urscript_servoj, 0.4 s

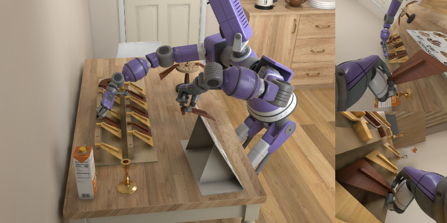R joints -67 146 73 41 -24 30 63, 767 -261 84, 63 -12 -77, 29 95 8, 9, tips 18 30 106, 18 64 108, 6 43 74, -10 40 66. L joints 151 62 -99 77 -50 79 101, 559 301 372, 39 0 -92, 0 100 0, 2, tips 18 -34 107, 19 -57 108, 6 -45 62, -10 -43 55. Torso joints 360. Base. Camera 1169 1500 1147, -36 -79 -50, -91 41 1
servoj([-1.1699, 2.5555, 1.2760, 0.7110, -0.4230, 0.5198, 1.0934]) # right
rq_move(231) # right
set_thumb([0.018, 0.030, 0.106]) # right
set_index([0.018, 0.064, 0.108]) # right
set_middle([0.006, 0.043, 0.074]) # right
set_ring([-0.010, 0.040, 0.066]) # right
servoj([2.6387, 1.0761, -1.7288, 1.3516, -0.8723, 1.3803, 1.7622]) # left
rq_move(250) # left
set_thumb([0.018, -0.034, 0.107]) # left
set_index([0.019, -0.057, 0.108]) # left
set_middle([0.006, -0.045, 0.062]) # left
set_ring([-0.010, -0.043, 0.055]) # left
set_torso([0.360])
set_base([0.000, 0.000, 0.0000])

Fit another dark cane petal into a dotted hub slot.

servoj([-1.1800, 2.5346, 1.2853, 0.7566, -0.4084, 0.4579, 1.0505]) # right
rq_move(253) # right
set_thumb([0.018, 0.035, 0.106]) # right
set_index([0.019, 0.057, 0.108]) # right
set_middle([0.006, 0.043, 0.073]) # right
set_ring([-0.010, 0.040, 0.065]) # right
servoj([2.6385, 1.0759, -1.7288, 1.3507, -0.8721, 1.3809, 1.7618]) # left
rq_move(255) # left
set_thumb([0.020, -0.051, 0.097]) # left
set_index([0.022, -0.039, 0.095]) # left
set_ring([-0.011, -0.042, 0.056]) # left
set_base([0.000, 0.000, -0.0001])
